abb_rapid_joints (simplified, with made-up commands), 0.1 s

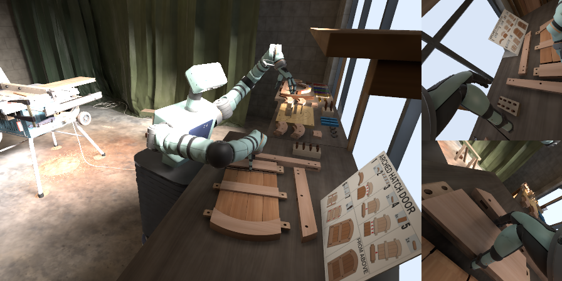R joints 110 32 -84 105 123 -51 -12, 377 120 27, 0 0 -100, -39 92 0, 81, tips 14 -7 104, 18 89 104, 3 89 106. L joints 120 116 -54 106 155 -116 50, 397 391 347, 0 0 -100, -96 29 0, 81, tips 13 10 103, 18 -89 104, 3 -90 105. Torso joints 130. Base. Camera 802 -842 641, -52 74 -43, 82 58 1
T_ROB_R: MoveAbsJ [109.9,32.0,-84.4,104.6,123.1,-51.4,-12.3], v10, fine, tool0;
T_ROB_R: g_MoveTo 80.6;
T_ROB_R: Set_thumb [13.6,-7.3,104.0];
T_ROB_R: Set_index [17.7,89.0,104.3];
T_ROB_R: Set_middle [3.4,88.8,105.8];
T_ROB_L: MoveAbsJ [119.6,116.1,-54.4,105.8,155.0,-116.1,50.3], v10, fine, tool0;
T_ROB_L: g_MoveTo 80.6;
T_ROB_L: Set_thumb [12.7,10.3,103.3];
T_ROB_L: Set_index [17.8,-89.0,104.3];
T_ROB_L: Set_middle [3.5,-89.5,105.2];
Set_torso [129.7];
Set_base [0.0,0.0,0.0];

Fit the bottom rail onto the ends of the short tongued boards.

T_ROB_R: g_MoveTo 79.0;
T_ROB_R: Set_thumb [13.7,-2.7,104.0];
T_ROB_R: Set_index [17.7,87.5,104.4];
T_ROB_R: Set_middle [3.4,89.1,105.8];
Set_base [0.0,-0.1,0.0];
